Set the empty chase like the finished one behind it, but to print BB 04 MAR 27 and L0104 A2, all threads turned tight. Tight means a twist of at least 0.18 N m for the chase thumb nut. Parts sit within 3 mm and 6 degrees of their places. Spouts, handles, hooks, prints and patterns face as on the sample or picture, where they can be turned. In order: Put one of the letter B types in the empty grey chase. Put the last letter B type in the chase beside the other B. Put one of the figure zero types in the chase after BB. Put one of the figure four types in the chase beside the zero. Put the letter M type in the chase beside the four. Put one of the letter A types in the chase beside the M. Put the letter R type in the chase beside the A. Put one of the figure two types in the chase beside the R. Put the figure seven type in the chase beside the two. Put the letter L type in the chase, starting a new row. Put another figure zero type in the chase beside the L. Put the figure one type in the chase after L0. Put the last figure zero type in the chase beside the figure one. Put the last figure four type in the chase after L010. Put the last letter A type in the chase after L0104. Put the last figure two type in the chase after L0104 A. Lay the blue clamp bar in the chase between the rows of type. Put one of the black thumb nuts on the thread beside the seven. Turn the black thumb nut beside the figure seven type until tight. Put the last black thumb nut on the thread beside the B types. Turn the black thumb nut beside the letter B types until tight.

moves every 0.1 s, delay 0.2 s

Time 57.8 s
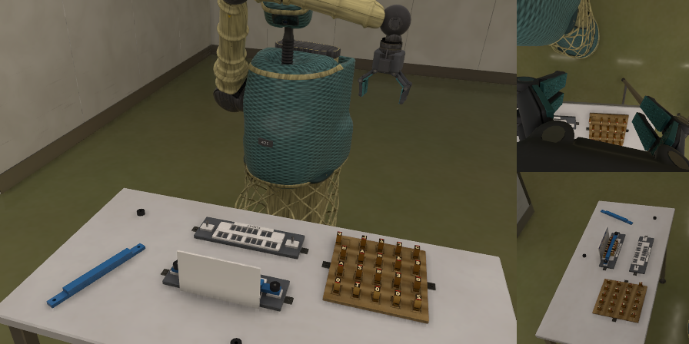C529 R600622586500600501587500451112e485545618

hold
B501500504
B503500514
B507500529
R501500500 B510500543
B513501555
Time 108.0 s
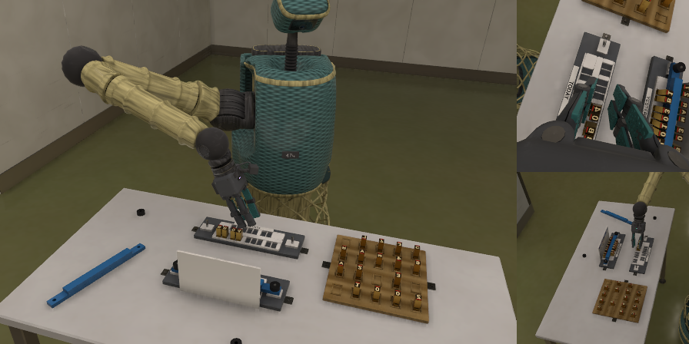C529 R499684511541591488472500404031e376599579

R544500490
R551500488
R556500487
R560499486500499500500
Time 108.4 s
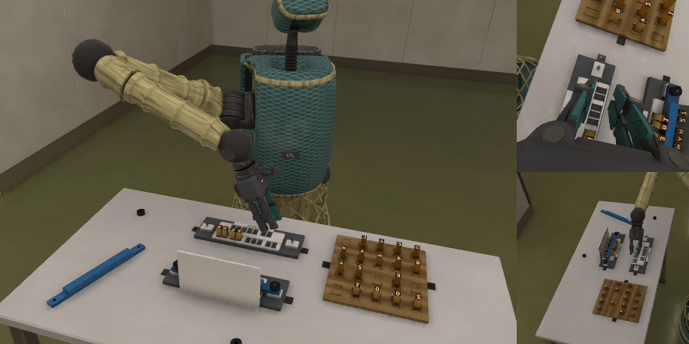C529 R516684507540591489472500404031e389591567

R562499485e558483466
R562499485
R563499485499500499500
R562499485499500499503
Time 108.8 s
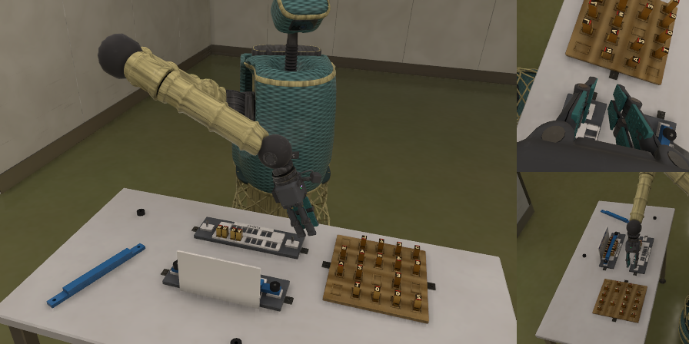C529 R542684501540591490473501404031e413583551

R560500485
R557500486
R551500488499499499500e547502484
R542501489e540503487
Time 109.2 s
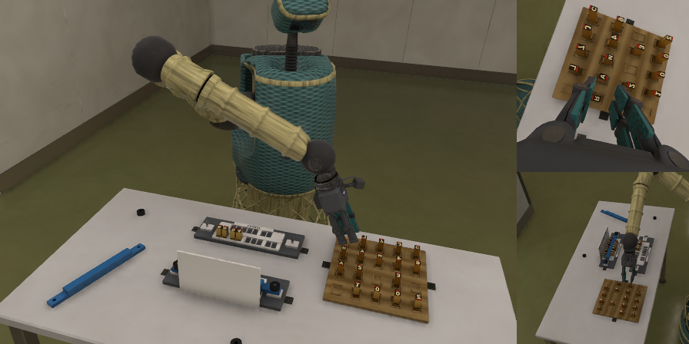C529 R568684494540591489474500404034e438581539

R534503491e532505489
R526504493e525505492
R519505495e518504494
R512504497e512503496
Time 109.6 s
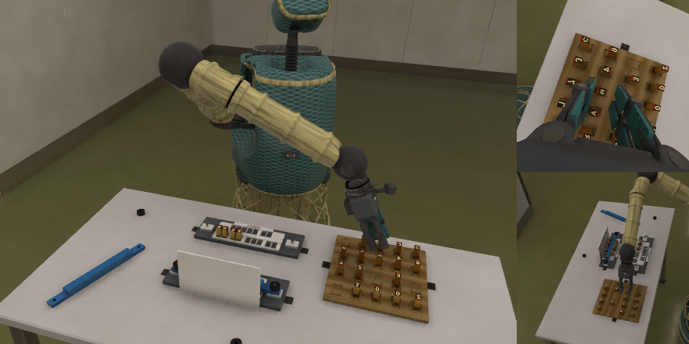C529 R586685490540591489474500403034e456583532

R507503498e507502498
R503503499e504502499
R501502500e502501499
R500501500e501500500
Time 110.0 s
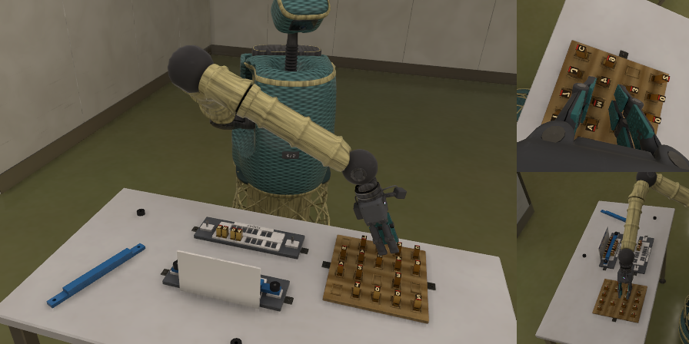C529 R590687489541591489474500403034e462585530

hold
hold
hold
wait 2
R500503500500501500500
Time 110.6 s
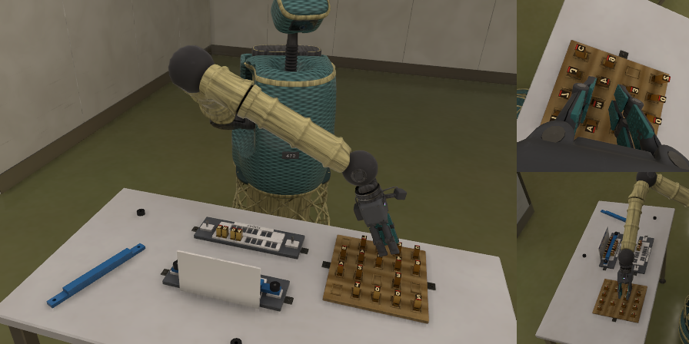C529 R590687489541591489474500403034e462585530

R500506500
R501509500501501500500
R500510500
R500510500
R500509501
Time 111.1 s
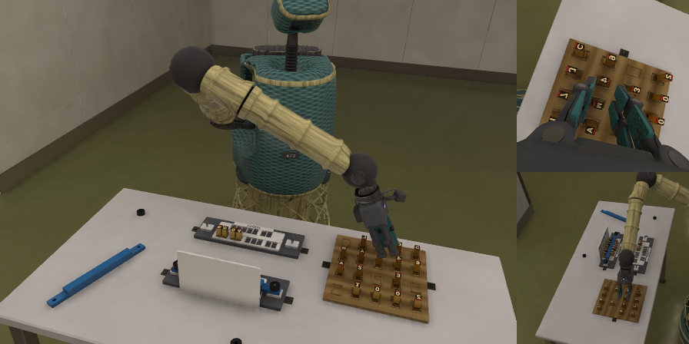C529 R591689488541591489473500404034e463585530

R500506501
R500504500
hold
hold
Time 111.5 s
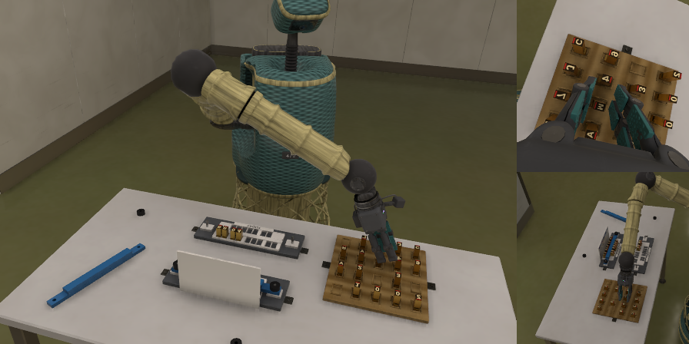C529 R590693489541591489473501404034e464587529

R500500500499500500466
hold
hold
hold
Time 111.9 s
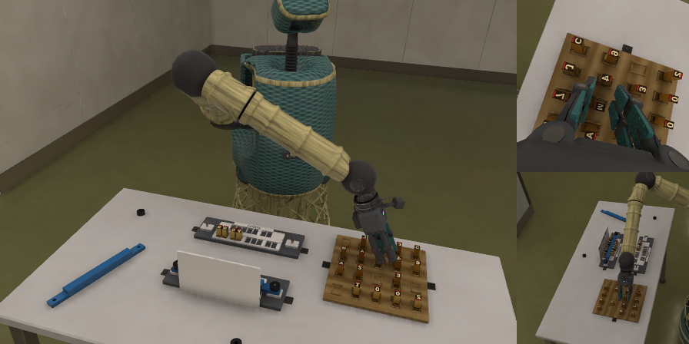C529 R590694488541591489473500404034e464587529

hold
hold
R501493500
R501486500
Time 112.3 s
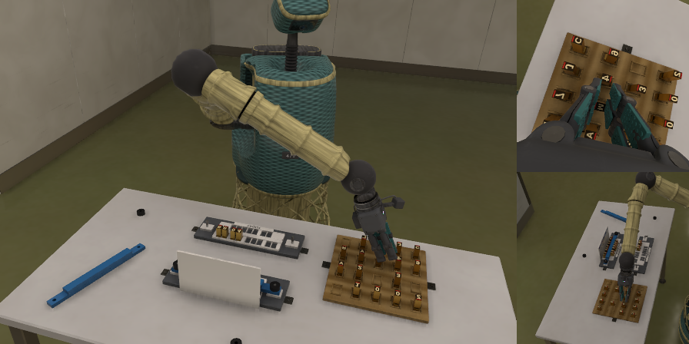C529 R590694489541591488473500404018e464586529

R500476501
R498471501
R495475502e491490507
R491486503e490492506
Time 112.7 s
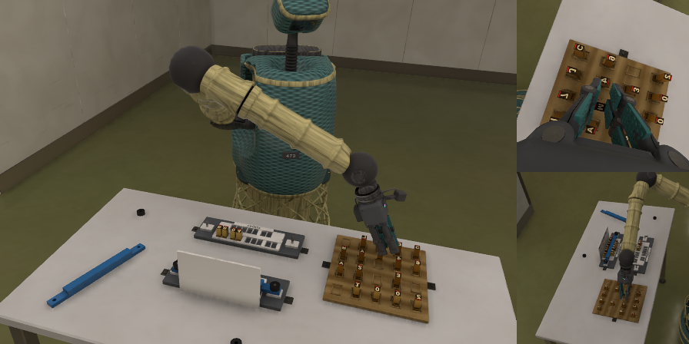C529 R590687489541591488473500404018e463585530

R484495504e485495506
R476499505
R467499508
R459499510
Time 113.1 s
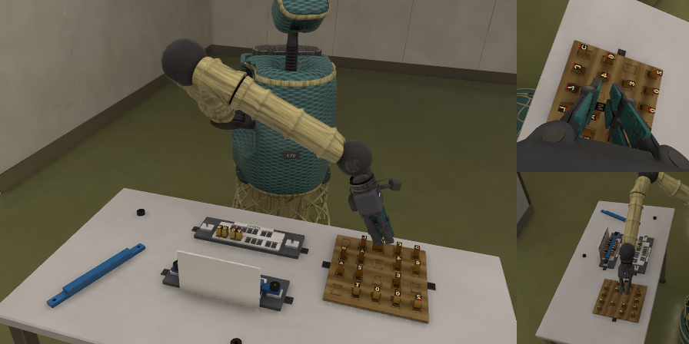C529 R585681490541591488473500404018e458581533

R453500512
R448500513e452499518
R443500514e448501522
R441499515e444504525
